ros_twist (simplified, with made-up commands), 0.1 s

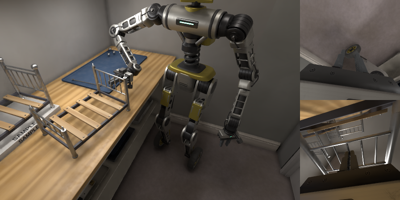R 421 -247 943, 100 5 7, -5 100 0, 5. L 49 350 513, 0 0 -100, 71 -71 0, 30. Base. Camera 906 397 1430, -62 -48 -62, -62 79 0

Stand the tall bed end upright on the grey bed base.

right_twist: {linear: {x: 0.000, y: 0.000, z: 0.000}, angular: {x: 0.00, y: 0.00, z: 0.00}}
right_gripper: {position: 0.000}
left_twist: {linear: {x: 0.000, y: 0.000, z: 0.000}, angular: {x: 0.00, y: 0.00, z: 0.00}}
left_gripper: {position: 0.030}
cmd_vel: {linear: {x: 0.000, y: 0.000}, angular: {z: 0.00}}
